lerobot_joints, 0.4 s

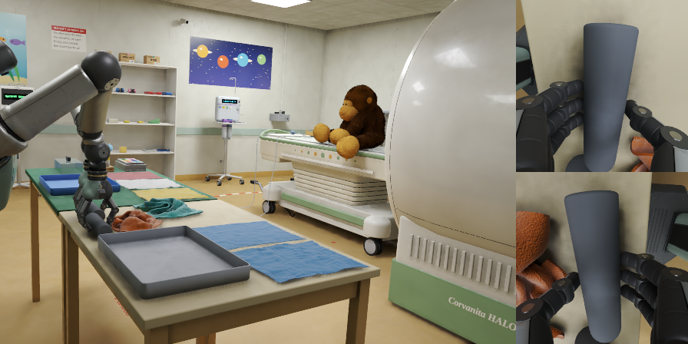R joints 130 10 -119 128 -50 19 17, 363 -24 830, 0 0 -100, -99 -13 0, 46, tips 0 -34 145, 23 29 146, 0 29 146, -23 29 146. L joints 127 39 -122 139 -65 14 12, 365 178 828, -1 0 -100, 99 12 -1, 46, tips 0 35 145, 23 -29 147, 0 -29 147, -23 -28 147. Torso joints 573. Base. Camera 220 -1507 1233, 42 89 -15, 91 -42 5
{"right_j1.pos": 130.0, "right_j2.pos": 9.7, "right_j3.pos": -119.3, "right_j4.pos": 127.9, "right_j5.pos": -49.8, "right_j6.pos": 19.0, "right_j7.pos": 17.4, "right_grip.pos": 36, "right_thumb_x.pos": 0.0, "right_thumb_y.pos": -34.1, "right_thumb_z.pos": 145.1, "right_index_x.pos": 23.0, "right_index_y.pos": 29.0, "right_index_z.pos": 146.4, "right_middle_x.pos": 0.0, "right_middle_y.pos": 29.2, "right_middle_z.pos": 146.5, "right_ring_x.pos": -23.0, "right_ring_y.pos": 29.3, "right_ring_z.pos": 146.5, "left_j1.pos": 127.4, "left_j2.pos": 39.4, "left_j3.pos": -122.1, "left_j4.pos": 139.0, "left_j5.pos": -64.6, "left_j6.pos": 14.0, "left_j7.pos": 11.7, "left_grip.pos": 36, "left_thumb_x.pos": 0.0, "left_thumb_y.pos": 34.6, "left_thumb_z.pos": 145.4, "left_index_x.pos": 23.0, "left_index_y.pos": -29.1, "left_index_z.pos": 146.8, "left_middle_x.pos": 0.0, "left_middle_y.pos": -28.8, "left_middle_z.pos": 146.8, "left_ring_x.pos": -23.0, "left_ring_y.pos": -28.3, "left_ring_z.pos": 146.9, "t1.pos": 572.6, "forward.pos": 0.0, "left.pos": 0.0, "turn_left.pos": 0.0}

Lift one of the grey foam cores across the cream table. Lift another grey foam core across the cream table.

{"right_j1.pos": 130.0, "right_j2.pos": 9.7, "right_j3.pos": -119.3, "right_j4.pos": 127.9, "right_j5.pos": -49.8, "right_j6.pos": 19.0, "right_j7.pos": 17.4, "right_grip.pos": 20, "right_thumb_x.pos": 0.0, "right_thumb_y.pos": -24.6, "right_thumb_z.pos": 143.2, "right_index_x.pos": 23.0, "right_index_y.pos": 23.3, "right_index_z.pos": 145.3, "right_middle_x.pos": 0.0, "right_middle_y.pos": 23.4, "right_middle_z.pos": 145.3, "right_ring_x.pos": -23.0, "right_ring_y.pos": 23.5, "right_ring_z.pos": 145.3, "left_j1.pos": 127.4, "left_j2.pos": 39.4, "left_j3.pos": -122.1, "left_j4.pos": 139.0, "left_j5.pos": -64.6, "left_j6.pos": 14.0, "left_j7.pos": 11.7, "left_grip.pos": 20, "left_thumb_x.pos": 0.0, "left_thumb_y.pos": 23.0, "left_thumb_z.pos": 142.9, "left_index_x.pos": 23.0, "left_index_y.pos": -23.2, "left_index_z.pos": 145.6, "left_middle_x.pos": 0.0, "left_middle_y.pos": -22.8, "left_middle_z.pos": 145.6, "left_ring_x.pos": -23.0, "left_ring_y.pos": -23.0, "left_ring_z.pos": 145.7, "t1.pos": 572.6, "forward.pos": 0.0, "left.pos": 0.0, "turn_left.pos": 0.0}
